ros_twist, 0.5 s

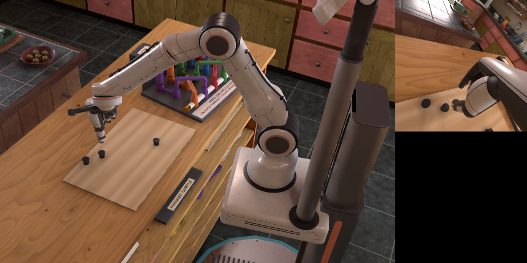R 677 -64 89, -2 1 -100, 57 -82 -2, 21, tips 21 37 176, 21 97 178, 9 62 105, -14 57 94, -31 56 85. Base. Camera 84 1125 1234, 15 -74 -65, -97 -23 5

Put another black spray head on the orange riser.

twist: {linear: {x: 0.040, y: 0.148, z: -0.042}, angular: {x: 0.02, y: 0.01, z: 0.01}}
gripper: {position: 0.021}
thumb: {thumb_x: 0.000, thumb_y: 0.000, thumb_z: 0.000}
index: {index_x: 0.000, index_y: 0.000, index_z: 0.000}
middle: {middle_x: 0.000, middle_y: 0.000, middle_z: 0.000}
ring: {ring_x: 0.000, ring_y: 0.000, ring_z: 0.000}
little: {little_x: 0.000, little_y: 0.000, little_z: 0.000}
cmd_vel: {linear: {x: 0.000, y: 0.000}, angular: {z: 0.000}}
